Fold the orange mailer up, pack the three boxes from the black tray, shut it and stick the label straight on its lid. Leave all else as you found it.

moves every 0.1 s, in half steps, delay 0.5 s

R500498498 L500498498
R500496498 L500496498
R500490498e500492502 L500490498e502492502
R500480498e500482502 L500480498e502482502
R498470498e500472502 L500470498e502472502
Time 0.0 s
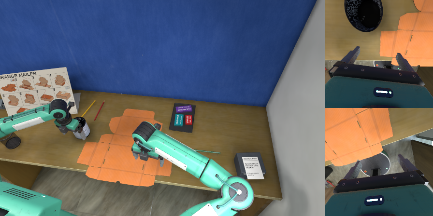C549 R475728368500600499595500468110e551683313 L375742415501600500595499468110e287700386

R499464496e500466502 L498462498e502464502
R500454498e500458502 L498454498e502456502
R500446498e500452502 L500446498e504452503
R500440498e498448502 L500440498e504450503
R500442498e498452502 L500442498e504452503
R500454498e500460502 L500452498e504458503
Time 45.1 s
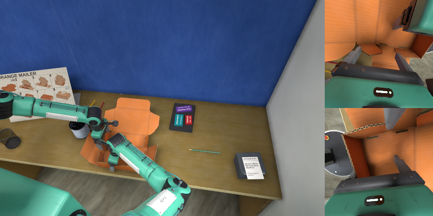C549 R424773391474596507518498598089e502705322 L411756415500600503482503402104e329661400

hold
hold
hold
L495520485496500499497
hold
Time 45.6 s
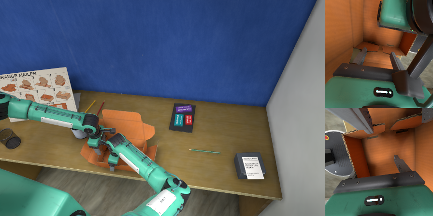C549 R424773391474596507518498598089e502705322 L410756405500600502483502402070e326661399

L496520487498500502497
hold
hold
hold
R510480490
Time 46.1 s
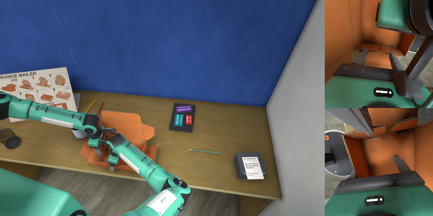C549 R424773391474596507518498598089e502705322 L410756404500600501482501402066e326661399

R520436484
R530398484
R540394486498506500487
R553416492494526499500e548470495
R564440498490548498479
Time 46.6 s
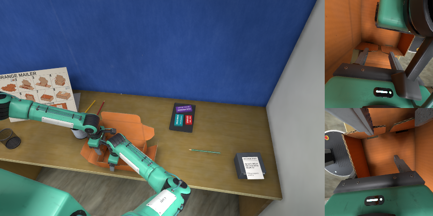C549 R424773391475596507518498598089e502705322 L410756404499600500482500402062e326661399

R567460501488562498500
R565470501489566496486
R565474501487566495500
R565474501489566496487
R567476501489566496500
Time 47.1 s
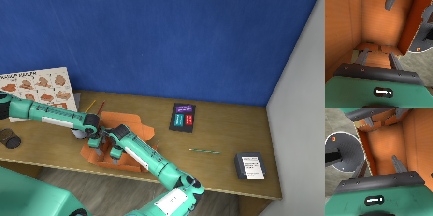C549 R434751389476597506530501595066e513700321 L410756404499600500482500402062e326661399

R565478501489566496486
R565478501488566498500
R565476501488566498487
R569476500489566496500
R573478500493564496494
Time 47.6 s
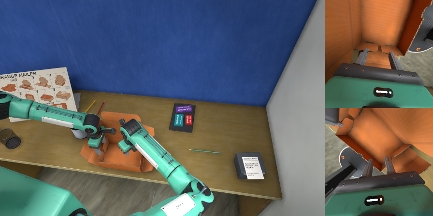C549 R451744389483598507578509562035e520699315 L410756404499600500482500402062e326661399

R587484501504554501500
R602492502513540505500
R607508503525524509500
R595528507533510511500
R557558509531504510500
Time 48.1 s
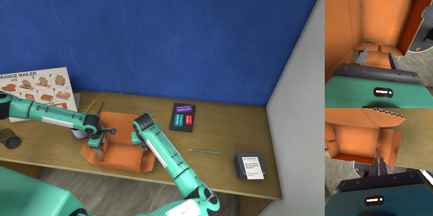C549 R469738390490599504599510506000e524698311 L410756404499600500482500402062e326661399

R520576512525504509500
R496562509515502507500
R495532505
R495508503504500501500
hold
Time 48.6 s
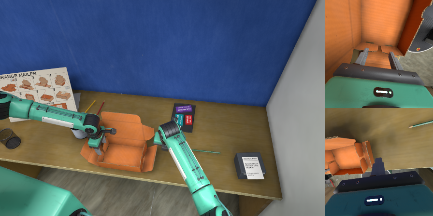C549 R494740391486596525597519482000e535698294 L410756404499600500482500402062e326661399

R498500498
hold
hold
hold
R471508513500498508510e489506516
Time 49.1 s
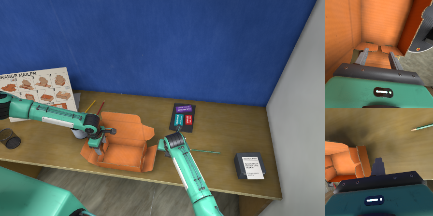C549 R495751393483592534595524483000e534702286 L410756404499600500482500402062e326661399

R448518524502496521525
R447518522504496529500
R461510511505498534515
R469506504507500536500
R467508504507500538515
R462514505505498538500
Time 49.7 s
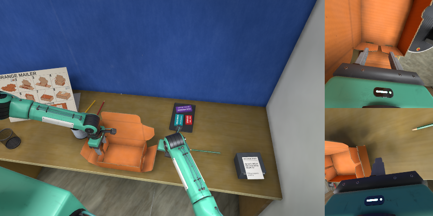C549 R493752393481592534595526483006e533702287 L410756404499600500482500402062e326661399

R456516505505498536505
R441514509505500527500
R424510511503500517500
R418508510502500502500
R427508510500502490495
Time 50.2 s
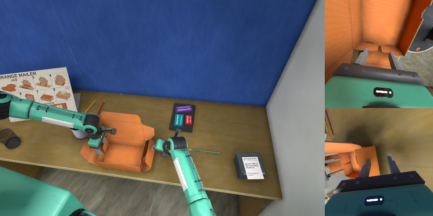C549 R483755397454580538583554486055e528707285 L410756404499600500482500402062e326661399

R452506507500504478500
R477504502500504467495
R490504498501504464500
R492504500503504464490
R496510499505506464490
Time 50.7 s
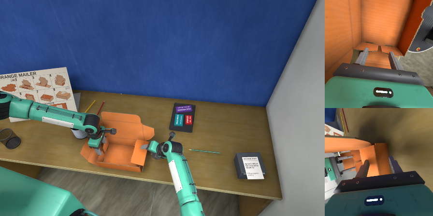C549 R467759399439568540571570489060e519714287 L410756404499600500482500402062e326661399

R496516499507506465492
R500520498509506465495
R504522499511504467490
R508526500513504466490
R513524498513504466479
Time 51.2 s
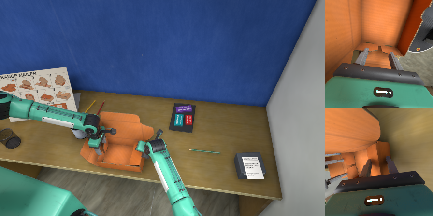C549 R461760400461582542587548486044e517714291 L410756404499600500482500402062e326661399

R509530498511502465500
R515532497509502467500
R509530498504502478490
R506518499500502490482
hold
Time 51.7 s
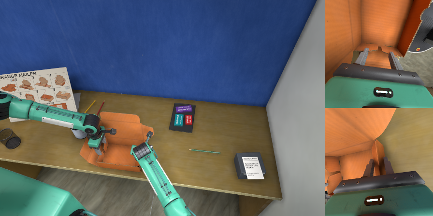C549 R462765400490585551597520485028e512717291 L410756404500600500482500402062e326661399

R498510500498500500500
hold
hold
hold
R500522500498500500508
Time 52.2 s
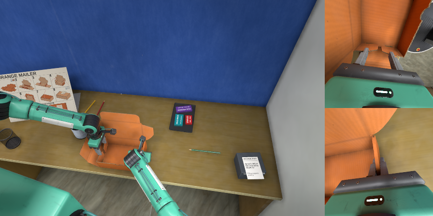C549 R464769400509582557599500484009e508719290 L410756404500600500482500402062e326661399

R500532500e495500505
R500542500e493502503
R500546498e492506500
R500544498e491508496
R500538500504500499508
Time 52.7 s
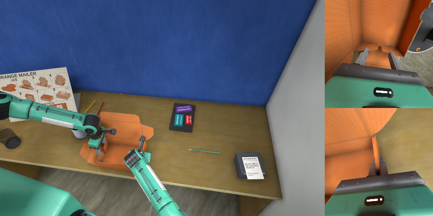C549 R464769400509582557599500485008e508719290 L410756404500600500482500402062e326661399

hold
hold
hold
hold
R500522502 L491494494500484500496
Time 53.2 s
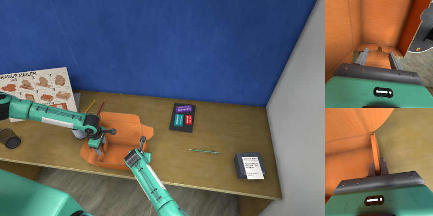C549 R464771400508583555599500485010e508719291 L410756404500600500482500402062e327661399

R500512502 L487470495498468500487
R502510502507502497500 L486458499498452498500
L485460501498444498491
L482470498498440498500
L483472503498438498491e473490494
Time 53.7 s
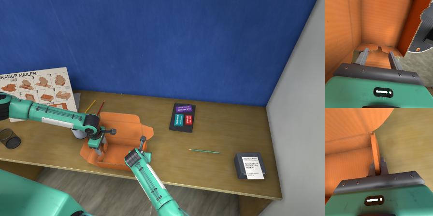C549 R464771399508584554599500485010e508719291 L410756404500600500482500402062e327661399

L484472501496438497500
L485472503496438497492
L484474501496440497500
L483474503498440498491
L483474503498438498500
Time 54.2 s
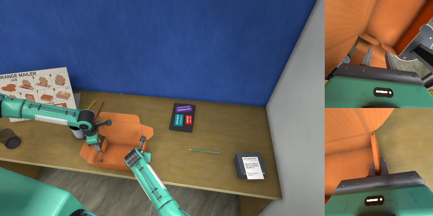C549 R464771400508584554599500485009e508719291 L406748403501600499524498403040e319660397

L481474504498438498494e471492490
L474476507499438496500e462490486
L465476509502442492495e451488480
L445482518509450487500
L427490526517462485500
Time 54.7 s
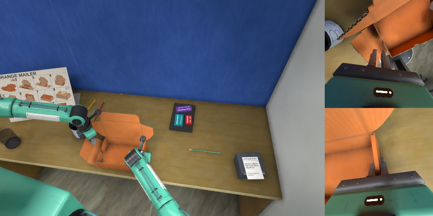C549 R464771400508584554599500485009e508719291 L402741404505600498571495430014e311658395

L420512531522476482500
L429532531526488481500
L458560524522496480500
L489574514518498483500
L505558507510498490500
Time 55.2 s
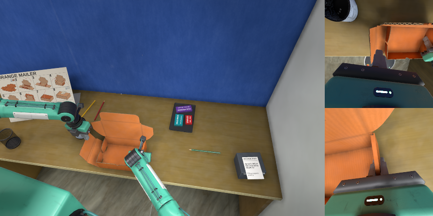C549 R464771400508584554599500485009e508719291 L394735407511599503596490475000e299656390

L506528501
R502512500 L504508501502500498500
L502502498
hold
hold
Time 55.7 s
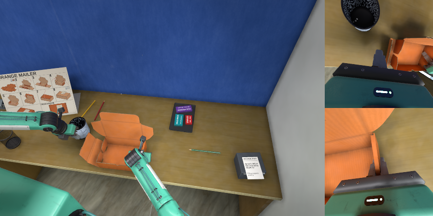C549 R464771400508584554599500485009e508719291 L380746414526594524596478484000e283659378

L523508488498500489510e507506504
L545518480496498477526e508516502
L547518481494498468500
L535510489493500464520
L530508492493502462500
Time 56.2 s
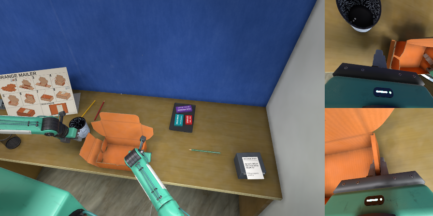C549 R464771400508584554599500485009e508719291 L380750414527593526596476484000e283661377

L532510494495500462515
L538514493495500464500
L544516493495500466504
L559514489497500475500
L576510487499500485500
